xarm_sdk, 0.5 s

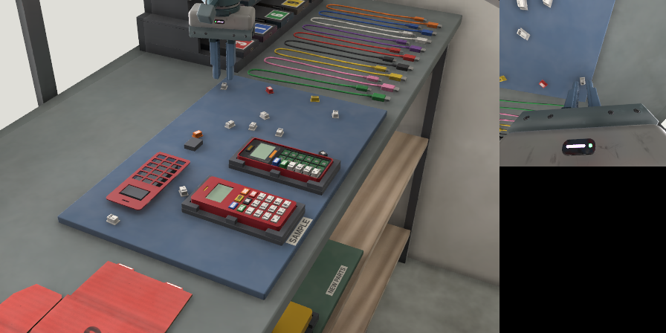R 746 -137 46, 0 0 -100, 98 22 0, 14. Camera 302 816 556, 31 -76 -57, -92 -38 0
arm.set_servo_cartesian([746.3, -137.1, 46.1, 180.0, 0.1, 102.8])
arm.set_gripper_position(110)

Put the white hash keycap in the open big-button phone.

arm.set_servo_cartesian([745.9, -136.3, 29.9, 180.0, 0.1, 102.8])
